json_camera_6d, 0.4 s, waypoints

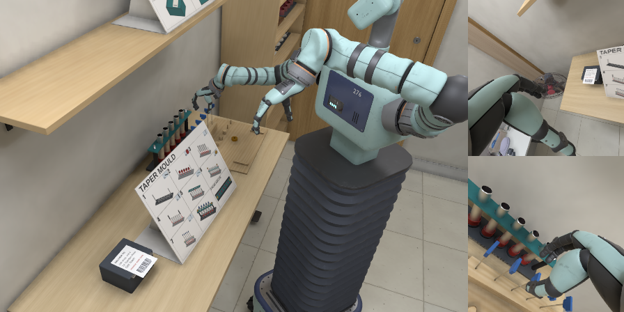R -130 -194 1656, -7 78 63, -90 -32 30, 41, tips 13 12 105, 20 65 106, 5 66 105. L 93 -79 952, -4 79 61, 86 -28 43, 81, tips 13 10 103, 18 -89 104, 3 -90 105. Base. Camera 1067, 5 -79 -61
{"right": {"position": [-0.130, -0.194, 1.656], "rotation": [-0.436, 0.541, -0.719, -0.897, -0.322, 0.302], "gripper": 0.041, "thumb": [0.013, 0.012, 0.105], "index": [0.020, 0.065, 0.106], "middle": [0.005, 0.066, 0.105]}, "left": {"position": [0.093, -0.079, 0.952], "rotation": [-0.511, -0.542, 0.667, 0.859, -0.283, 0.428], "gripper": 0.081, "thumb": [0.013, 0.010, 0.103], "index": [0.018, -0.089, 0.104], "middle": [0.003, -0.090, 0.105]}, "base": [0.000, 0.000, 0.000]}

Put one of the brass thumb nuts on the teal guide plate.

{"right": {"position": [-0.043, -0.181, 1.705], "rotation": [-0.535, 0.494, -0.685, -0.843, -0.360, 0.399], "gripper": 0.039, "thumb": [0.013, 0.013, 0.104], "index": [0.020, 0.065, 0.105], "middle": [0.005, 0.064, 0.105]}, "left": {"position": [0.092, -0.078, 0.952], "rotation": [-0.511, -0.543, 0.667, 0.859, -0.282, 0.428], "gripper": 0.081, "thumb": [0.013, 0.010, 0.103], "index": [0.018, -0.089, 0.104], "middle": [0.003, -0.090, 0.105]}, "base": [0.000, 0.000, 0.000]}
